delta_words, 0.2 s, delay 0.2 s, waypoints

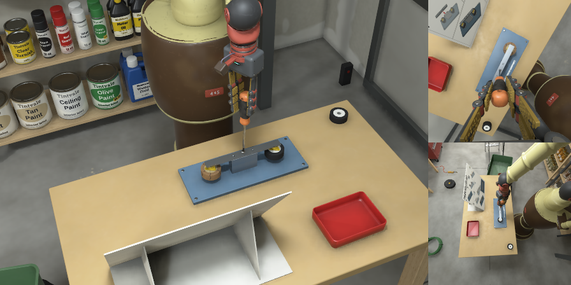R 43 918 1078, 1 100 -1, -76 1 65, 30. Base. Camera 1166, -3 70 72, 100 4 0

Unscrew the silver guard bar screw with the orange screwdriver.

R left 1 down 5 away 2 ccw 30 tipleft 1 close 10 B501501500
